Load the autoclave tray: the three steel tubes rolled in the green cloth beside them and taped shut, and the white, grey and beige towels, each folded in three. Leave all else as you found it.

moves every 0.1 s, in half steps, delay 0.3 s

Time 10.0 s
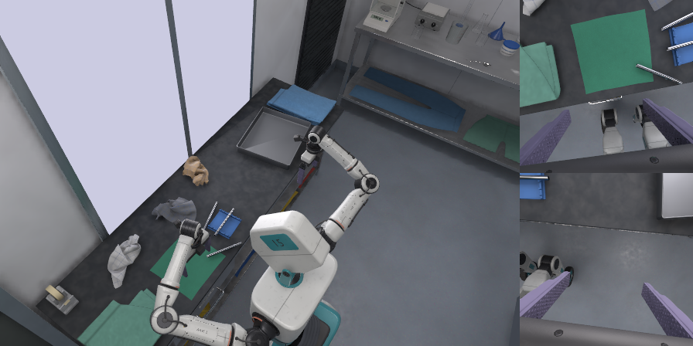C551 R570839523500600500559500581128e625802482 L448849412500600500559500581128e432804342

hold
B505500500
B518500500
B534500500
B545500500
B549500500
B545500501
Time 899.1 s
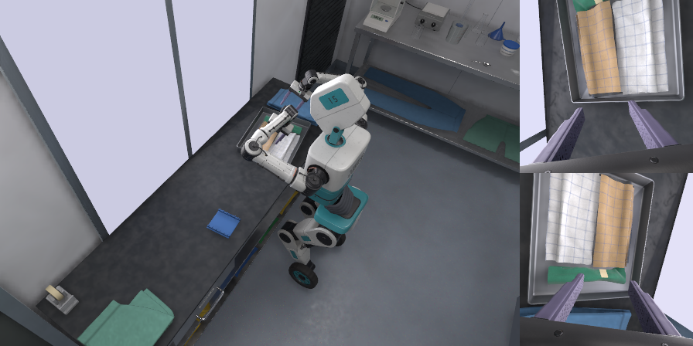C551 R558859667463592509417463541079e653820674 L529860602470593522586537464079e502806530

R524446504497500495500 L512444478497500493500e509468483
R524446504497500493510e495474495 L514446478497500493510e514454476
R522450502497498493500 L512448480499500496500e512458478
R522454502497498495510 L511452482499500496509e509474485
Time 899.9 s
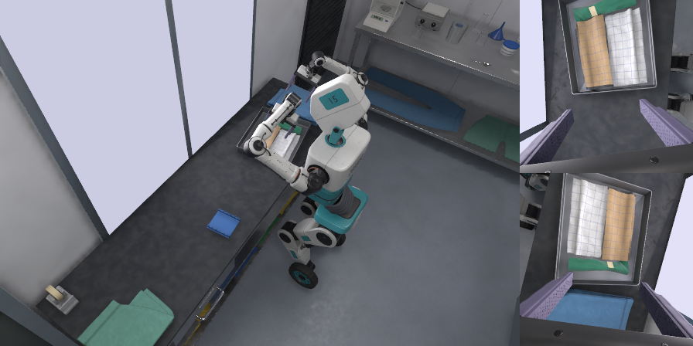C551 R568837668470595503414472542118e652812672 L534836593478595521588528463118e505792521

R504490501 L503490494
hold
R500500500
L500500502
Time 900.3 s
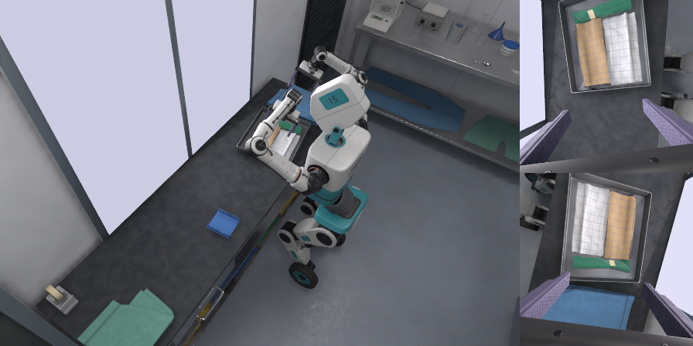C551 R571831669472596502413474542128e651809672 L535831591480596520589526462128e507788519

hold
hold
hold
hold
hold
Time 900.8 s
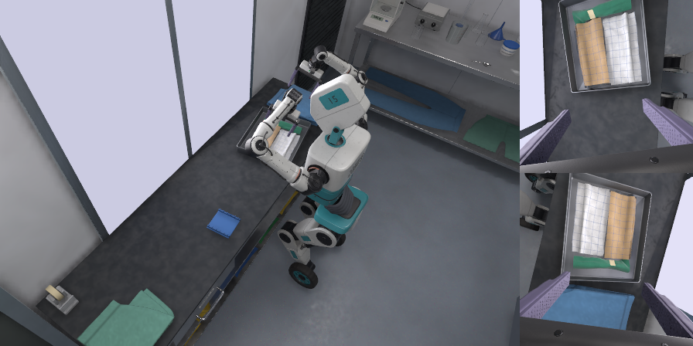C551 R571831669472596502413474542128e651809672 L535830591480596520589526463128e507788519

hold
hold
hold
hold
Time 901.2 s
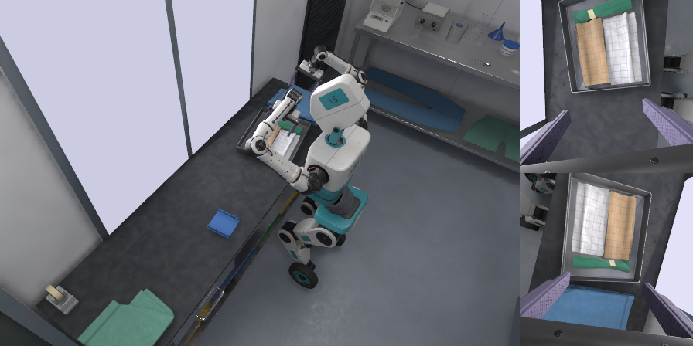C551 R571831669472596502413474542128e651809672 L535831591480596520589526463128e507788519

hold
hold
hold
hold
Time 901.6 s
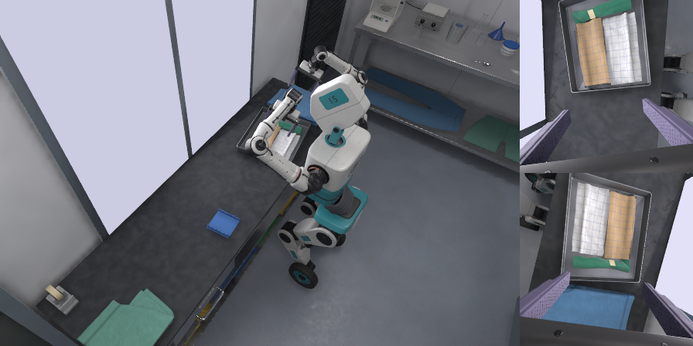C551 R571831669472596502413474542128e651809672 L535831591480596520589526463128e507788519

done
